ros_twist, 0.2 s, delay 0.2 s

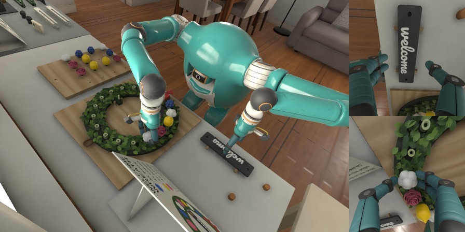R 560 85 837, 0 1 -100, -32 -95 -1, 36, tips 0 -27 145, 12 25 146, -12 28 146. L 339 319 844, -1 0 -100, 100 2 -1, 80, tips 0 49 146, 12 -48 147, -12 -48 147. Base. Camera 855 368 1413, -57 -37 -74, -68 71 16

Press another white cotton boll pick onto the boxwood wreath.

right_twist: {linear: {x: 0.000, y: 0.001, z: -0.031}, angular: {x: 0.00, y: 0.00, z: 0.00}}
right_gripper: {position: 0.020}
right_thumb: {thumb_x: 0.000, thumb_y: 0.000, thumb_z: 0.000}
right_index: {index_x: 0.000, index_y: 0.000, index_z: 0.000}
right_middle: {middle_x: 0.000, middle_y: 0.000, middle_z: 0.000}
left_twist: {linear: {x: 0.000, y: 0.000, z: 0.000}, angular: {x: 0.00, y: 0.00, z: 0.00}}
left_gripper: {position: 0.080}
left_thumb: {thumb_x: 0.000, thumb_y: 0.000, thumb_z: 0.000}
left_index: {index_x: 0.000, index_y: 0.000, index_z: 0.000}
left_middle: {middle_x: 0.000, middle_y: 0.000, middle_z: 0.000}
cmd_vel: {linear: {x: 0.000, y: 0.000}, angular: {z: 0.00}}
